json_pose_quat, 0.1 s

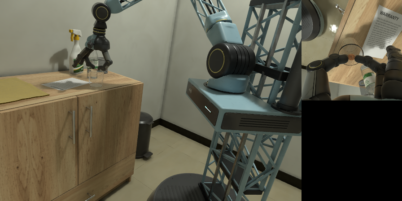R 605 -328 901, 6 -9 -99, 94 -34 9, 16, tips 0 -21 158, 30 106 171, 0 18 161, -30 106 171. Camera 470 762 1150, -15 -93 -34, -99 11 12
{"arm": {"position": [0.605, -0.328, 0.901], "rotation": [0.057, 0.818, 0.572, -0.001], "gripper": 0.016, "thumb": [0.000, -0.021, 0.158], "index": [0.030, 0.106, 0.171], "middle": [0.000, 0.018, 0.161], "ring": [-0.030, 0.106, 0.171]}}

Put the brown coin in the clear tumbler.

{"arm": {"position": [0.606, -0.327, 0.899], "rotation": [0.058, 0.818, 0.572, 0.000], "gripper": 0.001, "thumb": [0.000, -0.019, 0.156], "middle": [0.000, 0.013, 0.158]}}
